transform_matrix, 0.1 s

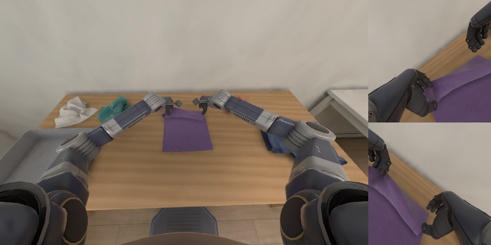R 637 -111 883, 9 10 -99, 99 12 10, 36, tips 15 22 124, 21 72 125, 4 72 125, -13 72 122, -28 74 109. L 631 84 883, 11 -9 -99, -99 10 -12, 34, tips 15 -22 124, 21 -71 125, 4 -71 125, -13 -72 122, -28 -74 110. Base. Head 0 52. Camera 110 -1 1427, 62 0 -79, 0 -100 0
right matrix: -0.133 0.987 0.087 0.637 0.987 0.124 0.100 -0.111 0.088 0.099 -0.991 0.883; gripper: 0.036; thumb: 0.015 0.022 0.124; index: 0.021 0.072 0.125; middle: 0.004 0.072 0.125; ring: -0.013 0.072 0.122; little: -0.028 0.074 0.109
left matrix: -0.106 -0.988 0.114 0.631 -0.991 0.096 -0.094 0.084 0.082 -0.123 -0.989 0.883; gripper: 0.034; thumb: 0.015 -0.022 0.124; index: 0.021 -0.071 0.125; middle: 0.004 -0.071 0.125; ring: -0.013 -0.072 0.122; little: -0.028 -0.074 0.110
base: 0.000 0.000 0.000
head: -0.002 0.902

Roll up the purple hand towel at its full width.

right matrix: -0.131 0.989 0.068 0.637 0.987 0.124 0.100 -0.111 0.090 0.080 -0.993 0.881; thumb: 0.015 0.022 0.125; little: -0.027 0.075 0.109
left matrix: -0.104 -0.976 0.191 0.621 -0.991 0.086 -0.101 0.083 0.082 -0.200 -0.976 0.877; gripper: 0.033; index: 0.021 -0.070 0.125; middle: 0.005 -0.072 0.125
head: 0.000 0.902
